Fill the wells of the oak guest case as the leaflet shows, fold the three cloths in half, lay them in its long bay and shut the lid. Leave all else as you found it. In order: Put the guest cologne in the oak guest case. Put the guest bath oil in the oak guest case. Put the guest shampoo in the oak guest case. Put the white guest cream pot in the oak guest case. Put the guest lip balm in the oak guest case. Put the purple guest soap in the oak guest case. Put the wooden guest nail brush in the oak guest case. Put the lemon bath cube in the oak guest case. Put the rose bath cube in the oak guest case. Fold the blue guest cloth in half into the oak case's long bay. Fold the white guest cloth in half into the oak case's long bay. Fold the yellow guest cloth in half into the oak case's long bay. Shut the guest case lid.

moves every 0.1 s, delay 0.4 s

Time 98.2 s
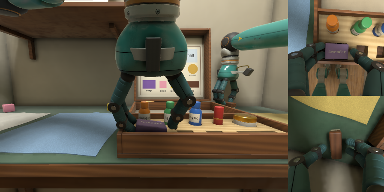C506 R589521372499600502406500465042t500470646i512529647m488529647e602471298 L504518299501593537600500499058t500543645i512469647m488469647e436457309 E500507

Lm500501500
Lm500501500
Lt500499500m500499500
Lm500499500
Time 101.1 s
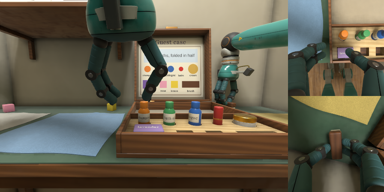C506 R589521372499600502406500465023t500480646i512520648m488521647e602471298 L494506304505591540599499489041t500529645i512471646m488470646e420451304 E500507

Rt500513495 L491499512501503500500e486502493
Rm500490497 L495500507e493502496
hold
hold
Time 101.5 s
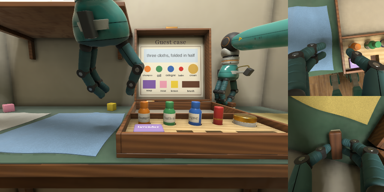C506 R589521372499600502406500465021t500481645i512519647m488520646e602471298 L485505314509590543598500481043t500531645i512470646m488470646e405452298 E500507

hold
R500492500
R501484498
R501477493501498500500
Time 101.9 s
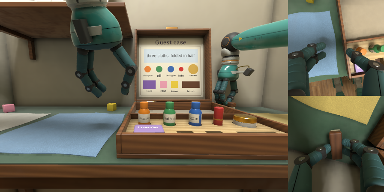C506 R589521372499600502406500465021t500482645i512519647m488520646e602471298 L484505317510590543598500478043t500531645i512470646m488470646e403453297 E500507

R499476487501496500500
R495480477501494501500
R492485468501492501500
R490490465501489501500
